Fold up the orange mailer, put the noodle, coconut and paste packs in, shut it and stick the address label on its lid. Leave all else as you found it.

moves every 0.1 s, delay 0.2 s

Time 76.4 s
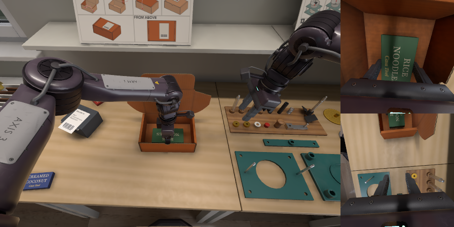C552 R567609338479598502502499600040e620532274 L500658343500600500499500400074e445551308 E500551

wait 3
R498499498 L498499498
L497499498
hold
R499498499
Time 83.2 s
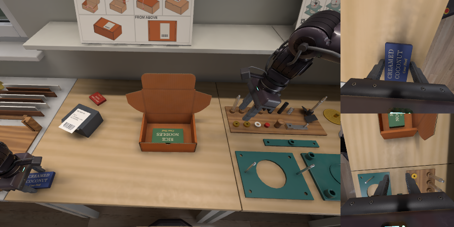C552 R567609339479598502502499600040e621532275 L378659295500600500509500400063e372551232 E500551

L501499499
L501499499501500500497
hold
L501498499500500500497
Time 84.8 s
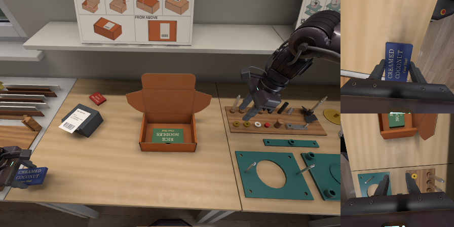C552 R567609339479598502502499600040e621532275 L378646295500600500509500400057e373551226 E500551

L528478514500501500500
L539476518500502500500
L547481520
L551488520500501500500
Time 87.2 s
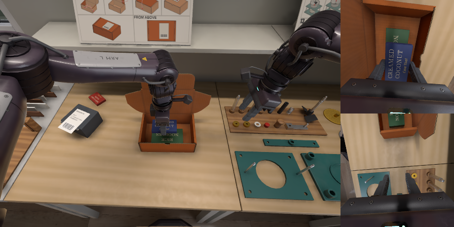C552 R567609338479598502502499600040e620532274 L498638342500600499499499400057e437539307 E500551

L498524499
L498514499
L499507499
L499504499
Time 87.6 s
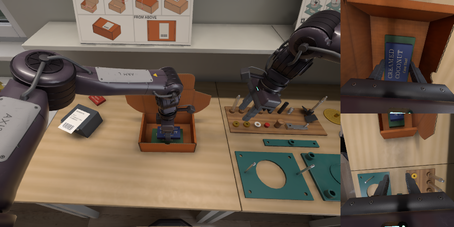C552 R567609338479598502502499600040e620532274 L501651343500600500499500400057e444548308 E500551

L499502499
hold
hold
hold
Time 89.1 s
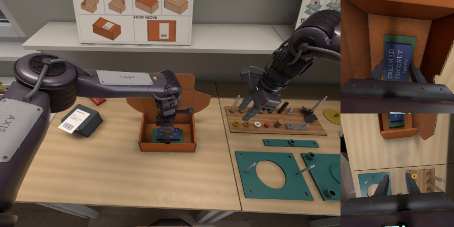C552 R567609338479598502502499600040e620532274 L500653343500600500499500400057e444549308 E500551

hold
hold
L499497499
L499485499
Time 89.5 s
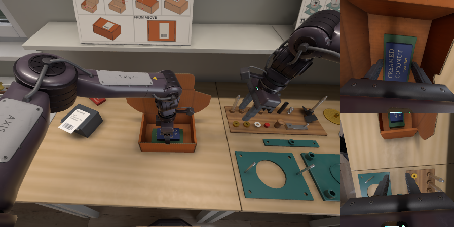C552 R567609338479598502502499600040e620532274 L500653343500600500499500400071e444549308 E500551

L497471499500499500500
L488457497501494499500
L476452494501488497500
L460463492502479494500
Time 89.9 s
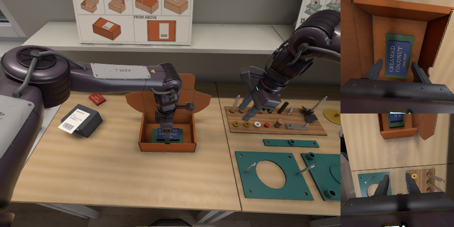C552 R567609338479598502502499600040e620532274 L499644343500600500501500400071e442546308 E500551

L446479489503471493503
L439489489503466492500
L438493489503466492500e434505463
L438495492504465492500e441505457
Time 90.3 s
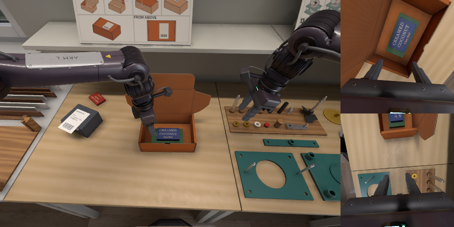C552 R566609338479598502502499600040e620532274 L480630340508600506536503407071e418539302 E500551

L439495500505463493500
L444497517506461494500
L450499535508460495500
R500500500 L456502548509460497500
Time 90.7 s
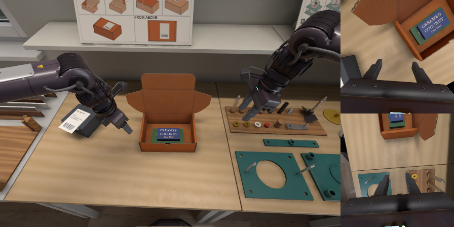C552 R567609338479598502502499600040e621532275 L454628339513597519580501440074e391542283 E500551

L461505554509462498503
L464511554509463500500e516506519
L466515552510463502500e523509528
L466518551510464503500e530511532
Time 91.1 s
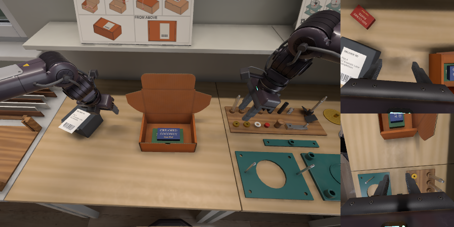C552 R567609338479598502502499600040e620532275 L435630361501593536600501496074e388545279 E500551

L467520549509465504500e540517534
L470518545508468504500e544518534
L475517539507472503500e549521531
L480512532506478503500
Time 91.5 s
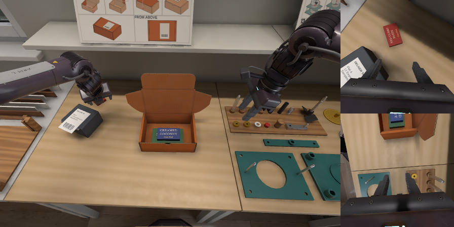C552 R567609338479598502502499600040e620532274 L419639383475588541587502549077e400550291 E500551

L486508522504484503500
L493504512503490502500
L499501504
hold
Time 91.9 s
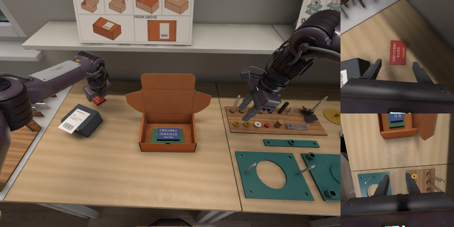C552 R567609338479598502502499600040e620532274 L410644395459583537568500573077e418558301 E500551

L500499498
hold
hold
hold
R500500499 L501499497
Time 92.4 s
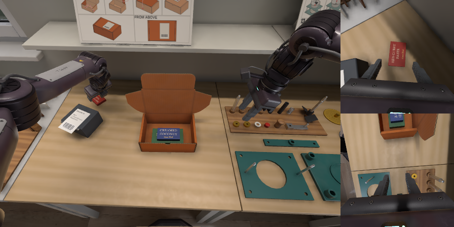C552 R567609338479598502502499600040e620532274 L410644396458583537567500574077e421559302 E500551

L501499497
hold
hold
L497505501500500500497
L494512504
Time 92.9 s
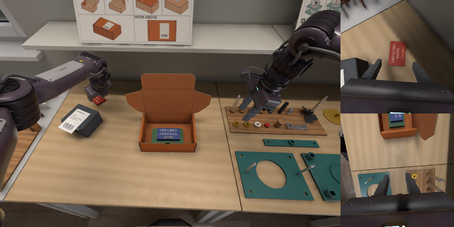C552 R567609338479598502502499600040e620532274 L411644396458583537567500574077e420559302 E500551

L491517506
L490519507
L493514505501500500497
L496507501
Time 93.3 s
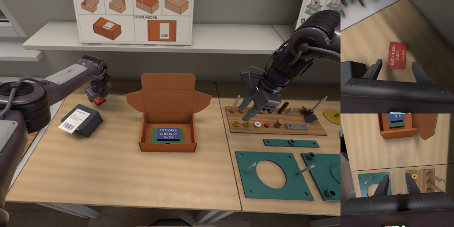C552 R567609338479598502502499600040e620532274 L408649398458583537567500574074e426563303 E500551

L499502503502501500497e524513500
L500502503e518511499
L496506496499500500497
L493509492
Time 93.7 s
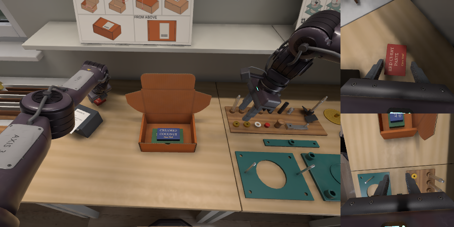C552 R567609338479598502502499600040e620532274 L406654402459583538567499574068e437569304 E500551

L493510494499499500497e491509496
L494510495
hold
hold
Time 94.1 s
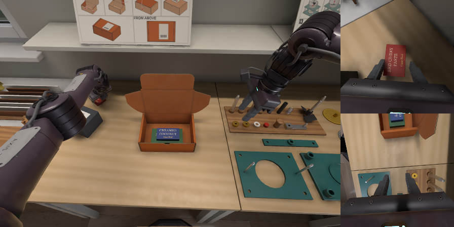C552 R567609339479598502502498600040e619532275 L405655403457582538567501574061e437572305 E500551

L495509496500500498497
hold
L495509496501500498497
hold
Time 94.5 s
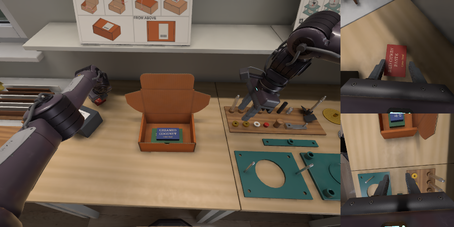C552 R566609339479598502502499600040e619532276 L405655403457583537567501574058e436572305 E500551

L496509497501500498497
hold
L497509498501501498497
hold
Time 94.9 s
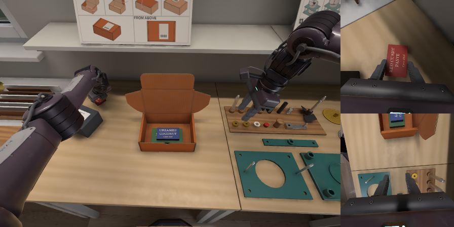C552 R566609339479598502502499600040e619532276 L404655403457583537566501575052e436572305 E500551

hold
L497510498501501498497
hold
hold
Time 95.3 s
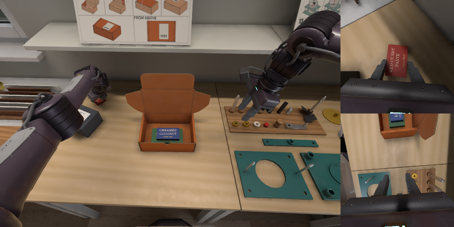C552 R566609339479598502502499600040e619532276 L404655403457583537566501575052e436572305 E500551

hold
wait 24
L498510497500500498500
hold
hold
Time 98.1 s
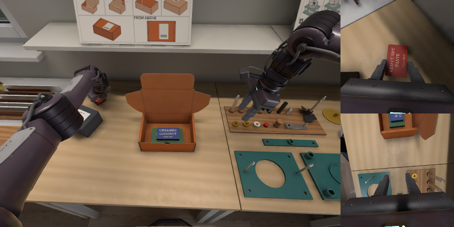C552 R566609339479598502502499600040e619532276 L404655403457582537567501574052e436572305 E500551

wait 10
L498508497
L499503497501501498500e487503497
L500498496e477503495
L501490494501500498497e470499494
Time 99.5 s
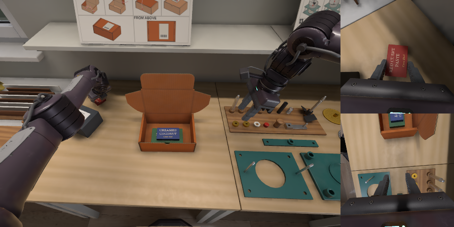C552 R566609339479598502502499600040e619532276 L404655403457583536567502575052e437572305 E500551

L503481492
L503475492501500500497
L503479493500500500497
L502488496500500500497
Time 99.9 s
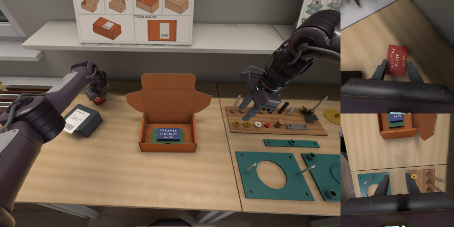C552 R567609338479598502502499600040e621532274 L406651401458583537567500574048e425571301 E500551

L502496498500500499497
L500499498500500500497
L499499498500500500497
L500499498500500500497
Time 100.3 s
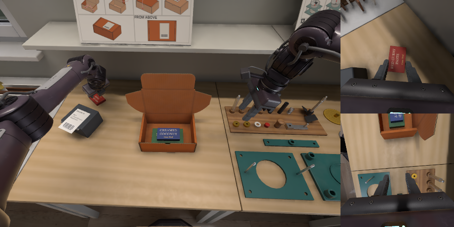C552 R567609338479598502502499600040e620532274 L407645400458583537567500574042e421569300 E500551

L500499497501500500497
L500499497501500500497
L499500498500500500497
L500499498500500500497
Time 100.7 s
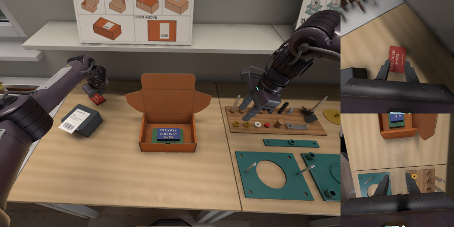C552 R567609338479598502502499600040e620532274 L407645400458583538567500574036e420569300 E500551

L501499498500500500497
L500499498500500500497
L500499498500500500497
L500499497500500500497
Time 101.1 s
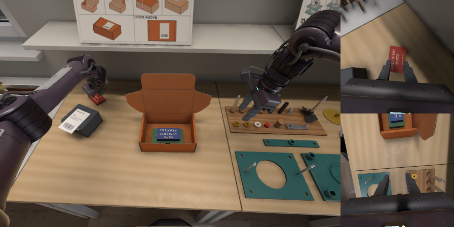C552 R567609338479598502502499600040e620532274 L406646400458583537567500574030e420569300 E500551

L500499497500500500497
L499499498500500500497
L499499498500500500497
L500499498500500500497
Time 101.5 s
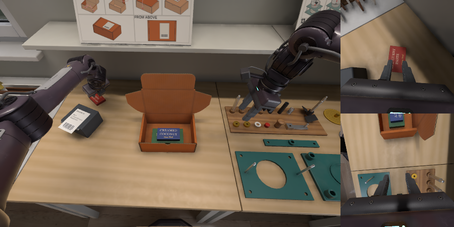C552 R567609338479598502502499600040e620532274 L407645400458583537567500574024e421569300 E500551

L500499498500500500497
L500499498500500499497
L500499497500500499497
L500499497501500500497
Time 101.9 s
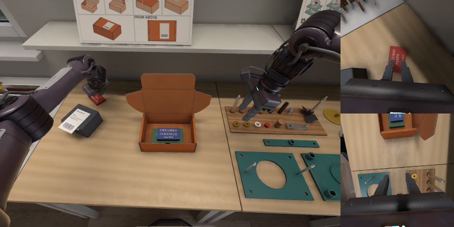C552 R567609338479598502502499600040e620532274 L406646400458583537567501574018e421569300 E500551

L500499498501500500497
L500499498500500500497
L501499498500500500497
hold
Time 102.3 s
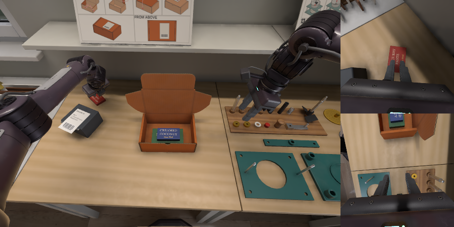C552 R567609338479598502502499600040e620532274 L406646400459583538567500574012e420569300 E500551

L499499497500500500497
hold
L500499498500500500540
L501500498500500500540
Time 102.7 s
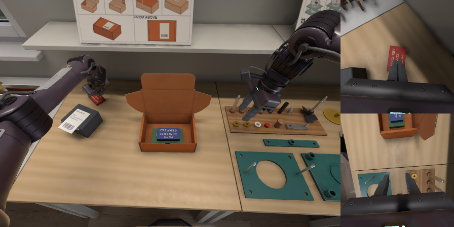C552 R567609338479598502502499600040e620532274 L406646400459583537567500574000e420569300 E500551

L501501497499501499540
L500503497499501498540
L500505497499501498540
L501506496498501498540
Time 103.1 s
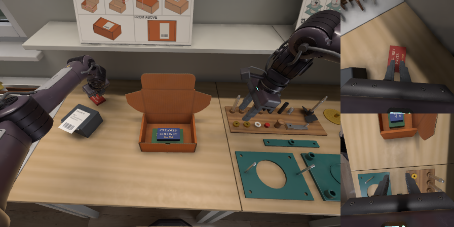C552 R567609338479598502502499600040e620532274 L407646400459583537567500574018e421569300 E500551

L502505496498501498532
L501504497498501498500
L500505497
L499507499500501499496
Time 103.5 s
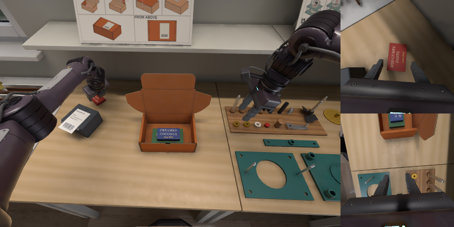C552 R567609338479598502502499600040e620532274 L407649399462586535568500573076e423570301 E500551

L495510502
L494511504e535502507
L496512503e522506503
L496512498e506510498
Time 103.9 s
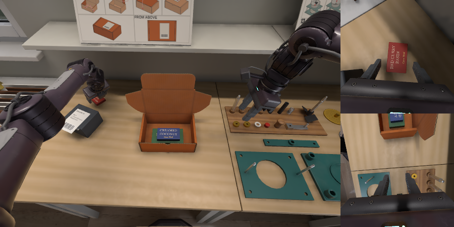C552 R567609338479598502502499600040e621532274 L406653401464587535569500572079e429570303 E500551

L495508497500500500496e500509497
L497502498e500506498
L499500496500500500496
hold
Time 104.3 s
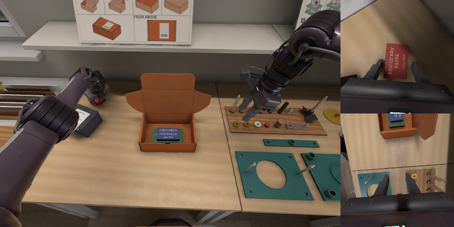C552 R567609338479598502502499600040e620532274 L404658403464587534569500572071e434573303 E500551

L500499496501500500496
hold
L500499496500500500496
hold
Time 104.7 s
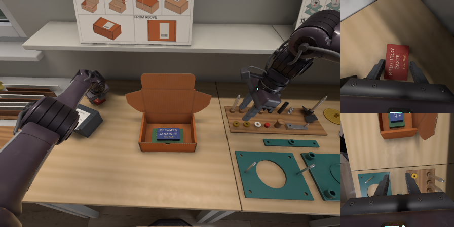C552 R567609338479598502502499600040e620532274 L404658403464587534569500572063e434573303 E500551

L500499496500500500496
hold
L500499496501500500496
hold
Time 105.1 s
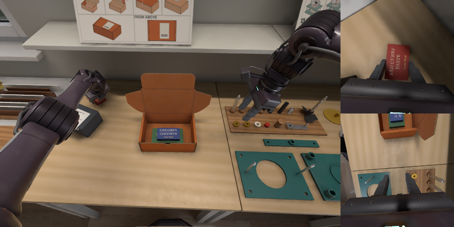C552 R567609338479598502502499600040e620532274 L404658403464587534569500572055e434573303 E500551

L500499496500500500496
L500498496e497503498
L500495496e493504497
L500490495500500500506e486506495
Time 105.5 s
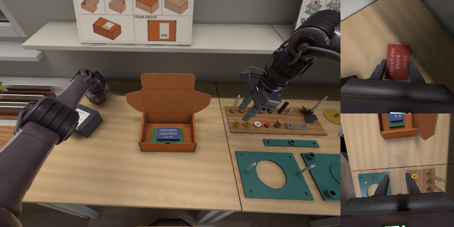C552 R567609338479598502502499600040e620532274 L404658403464587534569500572053e434573303 E500551

L501484494
L502480493
L503478493
L504480494
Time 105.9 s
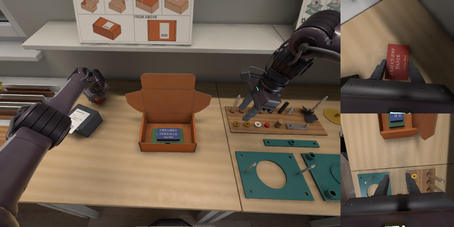C552 R567609338479598502502499600040e620532274 L404655402464587534569500572053e428576300 E500551

L504482495
L503487496
hold
L500498498
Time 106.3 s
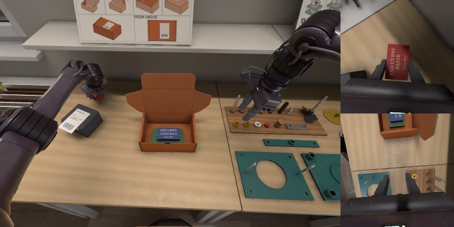C552 R567609338479598502502499600040e620532274 L406647401464587534569500572053e421576297 E500551

hold
hold
L504494495500503500500
L509488490500509500500
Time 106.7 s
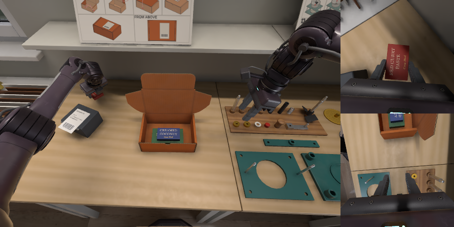C552 R567609338479598502502499600040e620532274 L406645400464587534569500572053e420576297 E500551

L515480481501516500500
L523475471500523499500e465504477
L529475463499528499500
L531480457498529499500
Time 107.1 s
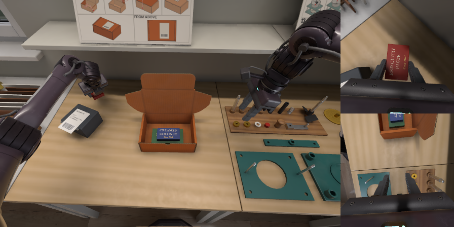C552 R567609338479598502502499600040e620532274 L411639395470586541581500559053e412579292 E500551

L532485454498530499500
L532487452499530500500
L532489451499530500500
L532490450499531500500
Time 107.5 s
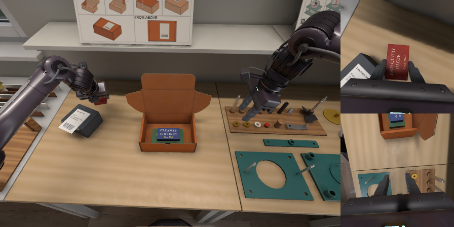C552 R567609338479598502502499600040e620532274 L425631377491587548598500519053e397580279 E500551

L532492450499531499500
L533495450499531499500
L535497451499532500500
L538498453499534500500
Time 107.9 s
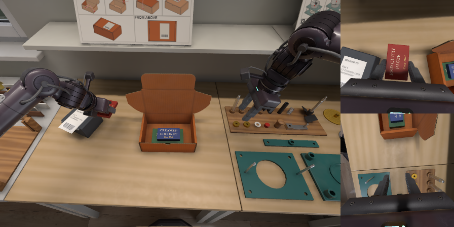C552 R567609338479598502502499600040e620532275 L439628356513588547596500473053e386578266 E500551

L544499464499535500500
L552501480499535500500e513504524
L558501494499534500500e522500541
R501500500 L558501504499532500500e528495548
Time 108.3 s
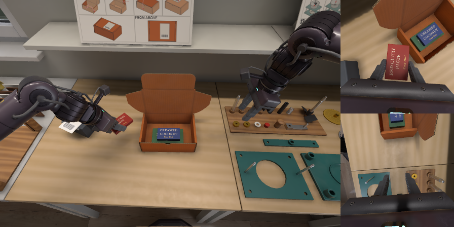C552 R567609339479598502502499600040e621532275 L457628339533588534571500430053e383576261 E500551

L557501508500530500500e533491549
L556502508500529501500e538487548
L551509507500526501500e541489542
L543522506501523500500e541499532
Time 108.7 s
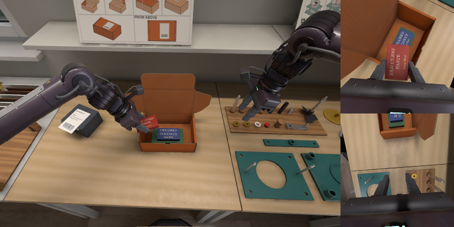C552 R567609338479598502502499600040e620532274 L482629340544589513530500405053e394574280 E500551

L531531504501516500500
L515533502500508500500
L503528500
L499520498
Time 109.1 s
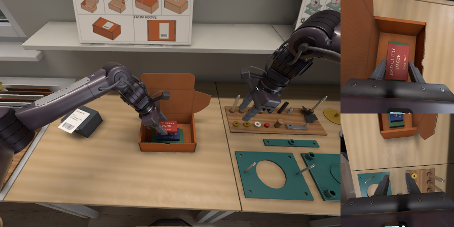C552 R567609338479598502502499600040e620532274 L499639343545589500500500400053e410573294 E500551

L499512498
L499507499
L499504499
hold
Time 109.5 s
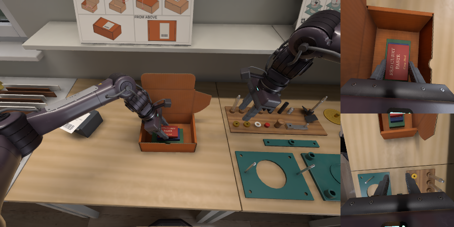C552 R567609338479598502502499600040e620532274 L499647343545589499499500400053e413576294 E500551

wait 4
L498500500
hold
R498498499
hold
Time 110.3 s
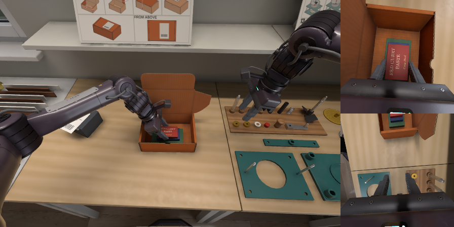C552 R567609338479598502502499600040e620532274 L499648343546589499499500400053e413577294 E500551

R499499499
L499500499500500500514
hold
hold
hold
